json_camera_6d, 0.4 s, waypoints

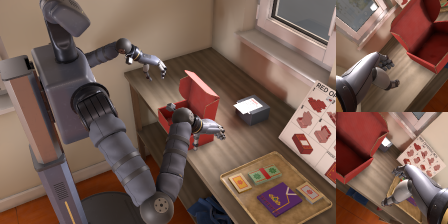R 147 110 1261, 11 74 66, 81 -46 37, 91, tips 15 -6 124, 21 100 125, 4 99 125, -12 100 122, -28 98 106. L -57 -168 1602, 22 75 63, -97 22 7, 44, tips 15 -17 125, 21 -76 126, 4 -76 125, -12 -77 122, -28 -79 109. Base. Camera 1808, -5 -78 -63
{"right": {"position": [0.147, 0.110, 1.261], "rotation": [-0.577, -0.495, 0.650, 0.809, -0.456, 0.371], "gripper": 0.091, "thumb": [0.015, -0.006, 0.124], "index": [0.021, 0.100, 0.125], "middle": [0.004, 0.099, 0.125], "ring": [-0.012, 0.100, 0.122], "little": [-0.028, 0.098, 0.106]}, "left": {"position": [-0.057, -0.168, 1.602], "rotation": [0.087, 0.624, -0.776, -0.972, 0.223, 0.070], "gripper": 0.044, "thumb": [0.015, -0.017, 0.125], "index": [0.021, -0.076, 0.126], "middle": [0.004, -0.076, 0.125], "ring": [-0.012, -0.077, 0.122], "little": [-0.028, -0.079, 0.109]}, "base": [0.000, 0.000, 0.000]}

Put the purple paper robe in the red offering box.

{"right": {"position": [0.147, 0.110, 1.261], "rotation": [-0.577, -0.495, 0.649, 0.809, -0.457, 0.371], "gripper": 0.096, "thumb": [0.015, -0.036, 0.107], "index": [0.021, 0.128, 0.108], "middle": [0.004, 0.126, 0.111], "ring": [-0.012, 0.127, 0.107], "little": [-0.030, 0.122, 0.087]}, "left": {"position": [-0.058, -0.168, 1.602], "rotation": [0.087, 0.624, -0.776, -0.972, 0.223, 0.071], "gripper": 0.044, "thumb": [0.015, -0.017, 0.125], "index": [0.021, -0.077, 0.126], "middle": [0.004, -0.076, 0.125], "ring": [-0.012, -0.077, 0.122], "little": [-0.028, -0.079, 0.109]}, "base": [0.000, 0.000, 0.000]}
